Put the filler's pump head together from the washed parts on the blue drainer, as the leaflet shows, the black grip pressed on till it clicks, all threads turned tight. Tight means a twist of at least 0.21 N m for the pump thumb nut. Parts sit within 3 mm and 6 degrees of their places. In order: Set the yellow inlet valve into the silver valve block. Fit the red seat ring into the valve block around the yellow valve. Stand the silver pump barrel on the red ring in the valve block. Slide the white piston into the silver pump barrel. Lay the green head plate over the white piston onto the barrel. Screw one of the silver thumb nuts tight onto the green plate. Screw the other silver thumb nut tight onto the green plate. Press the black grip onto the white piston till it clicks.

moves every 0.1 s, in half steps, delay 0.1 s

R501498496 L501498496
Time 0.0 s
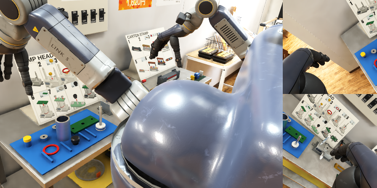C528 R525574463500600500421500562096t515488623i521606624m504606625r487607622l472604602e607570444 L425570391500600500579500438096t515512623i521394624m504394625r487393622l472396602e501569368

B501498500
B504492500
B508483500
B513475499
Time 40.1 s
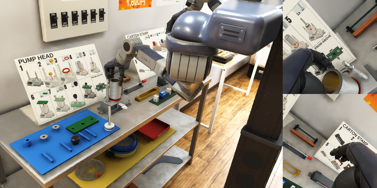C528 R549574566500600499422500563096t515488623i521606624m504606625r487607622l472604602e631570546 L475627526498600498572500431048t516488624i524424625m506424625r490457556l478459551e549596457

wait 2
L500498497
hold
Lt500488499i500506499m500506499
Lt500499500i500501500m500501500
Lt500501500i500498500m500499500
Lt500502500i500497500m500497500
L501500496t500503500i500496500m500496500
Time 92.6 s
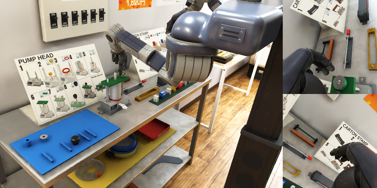C528 R549574566500600499422500563096t515488623i521606624m504606625r487607622l472604602e631570546 L482613535500600500491500400049t515485624i524421626m506421626r490460566l479460559e535586466

L464468451500490500500
L448486436500486500500e483502500
L438504426498482499500e481510496
L436516422498480499500e479516492
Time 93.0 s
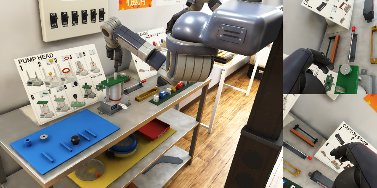C528 R549574566500600499422500563096t515488623i521606624m504606625r487607622l472604602e631570546 L473608523500600500499500400052t515487624i524420626m506420626r490460566l479460559e532587466

L437524421500478500500e480522487
L437528421500476500500e481522486
L439532422500474500500
L439534422500472500500
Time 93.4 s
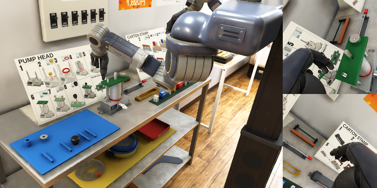C528 R549574566500600499422500563096t515488623i521606624m504606625r487607622l472604602e631570546 L459613506500600500517500402052t515487624i524420626m506420626r490460566l479460559e528592463

L437536423499472502500
L439538425499472502500e478518486
L441540426500472500500e477514488
L441542426500472500500e474514485
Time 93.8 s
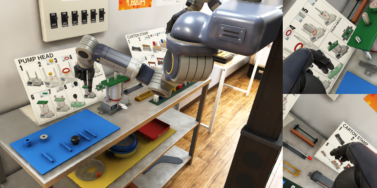C528 R549574566500600499422500563096t515488623i521606624m504606625r487607622l472604602e631570546 L445622490500600500538500407052t515487624i524420626m506420626r490460566l479460559e523596459

L439542425500474500500e470514483
L442544424500474500500e469514482
L442544424499474502500e469512482
L442544427499476502500e466510482
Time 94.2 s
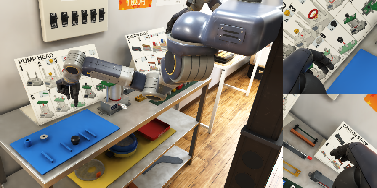C528 R549574566500600499422500563096t515488623i521606624m504606625r487607622l472604602e631570546 L434630476501600500554500416052t515487624i524420626m506420626r490460566l479460559e518599456

L442542427500480500500e460508480
L444540428500482500500e458506479
L449538435499486502500e461504478
L457534443500488503500e464502481
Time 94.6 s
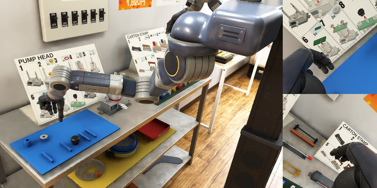C528 R549574566500600499422500563096t515488623i521606624m504606625r487607622l472604602e631570546 L421640460501600500567499426052t515487624i524420626m506420626r490460566l479460559e509600452

L467524453502492501500
L475516464500496500500
L486508479
hold
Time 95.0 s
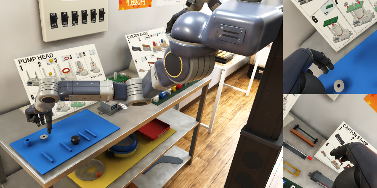C528 R549574566500600499422500563096t515488623i521606624m504606625r487607622l472604602e631570546 L413646450501600500571500430052t515487624i524420626m506420626r490460566l479460559e502601448

hold
hold
hold
L498516499500498500500t500495500i500504500m500505500
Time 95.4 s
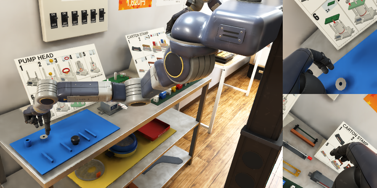C528 R549574566500600499422500563096t515488623i521606624m504606625r487607622l472604602e631570546 L412646449500600500571500430052t515487624i524420626m506420626r490460566l479460559e502601448

L498534499t500494500i500505500
L498542499i500505500m500505500
L498538499502500501500t500496500i500506500m500506500
L501530498t499496500i500506500m500506500
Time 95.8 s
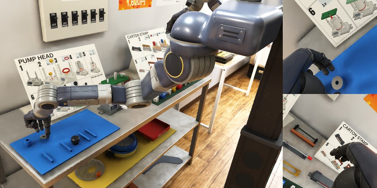C528 R549574566500600499422500563096t515488623i521606624m504606625r487607622l472604602e631570546 L412654449501600500572499431041t516482624i524425626m506425626r490460566l479460559e502603445

L501520498t499496500i500506500m500506500
L501510498t500496500i500506500m500506500
Lt500496500i500506500m500506500
Lt500495500i500506500m500506500
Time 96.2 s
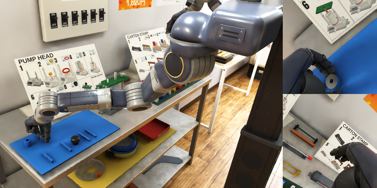C528 R549574566500600499422500563096t515488623i521606624m504606625r487607622l472604602e631570546 L412657449500600500572500431031t515478624i524432626m506432626r490460566l479460559e503604445

Lt500495500i500506500m500506500
Lt500499500i500506500m500501500
Lt500496499i500502499m500502499
Lt501491498i499503499m500504498r500499498l500500499
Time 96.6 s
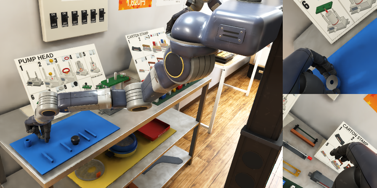C528 R549574566500600499422500563096t515488623i521606624m504606625r487607622l472604602e631570546 L412657450500600500572500431024t515476625i524437626m506436626r490460566l479460559e503604445

Lt501488497i499503498m500505497r500500497l500500497
L501498498t501491498m500504498
L503482502500498500500t501490498i499505498m500506498r500500497
L510464507500496500500r500500497l501499498e510488517
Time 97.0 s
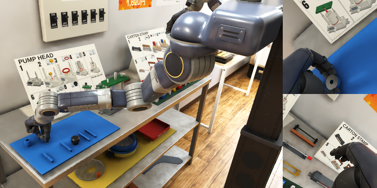C528 R549574566500600499422500563096t515488623i521606624m504606625r487607622l472604602e631570546 L412657449500600500572500431022t515474624i524437625m506436625r490460563l479460557e503604445

L522448524500494500500t500490498l501499498e526486529
L537438540500490500500r500500497l501499498e542490534
L548434556500484500500t500489498l500500498e558490536
L555434563500480500500t500488497i499506499r500499497l500500498e567486537
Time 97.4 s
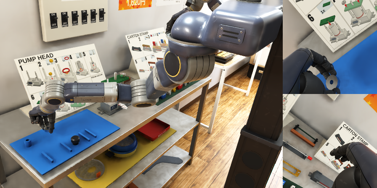C528 R549574566500600499422500563096t515488623i521606624m504606625r487607622l472604602e631570546 L416647455500600500576500435022t515474624i524437625m507437626r490460561l479459555e509602450

L558436566500478500500t501487497m499507498l500500498e571482535
L560438567500476500500r500499498l500499498e569478531
L559442569500474500500r500499498e568474529
L560444570501474498500m500507497
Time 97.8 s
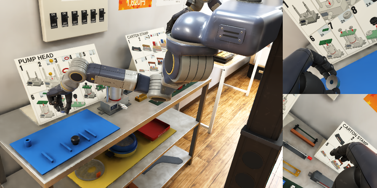C528 R549574566500600499422500563096t515488623i521606624m504606625r487607622l472604602e631570546 L431632472499600500587501450022t515474624i524437626m506437626r490459558l479459552e529597459

L562444571501474498500
L562448571500472500500t500487497r499499499
L563450572498472499500
L565454573498474499500e545464514
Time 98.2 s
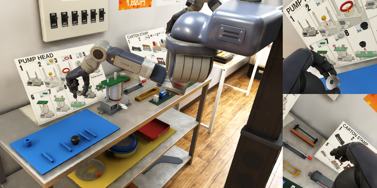C528 R549574566500600499422500563096t515488623i521606624m504606625r487607622l472604602e631570546 L442621486499600501594501467022t515474625i523438626m506437626r490458556l478458551e539593462

L564458575500476500500e539466512
L562464574500480500500e531470508
L560474567501484498500e522476507
L553486559501486498500e515482506
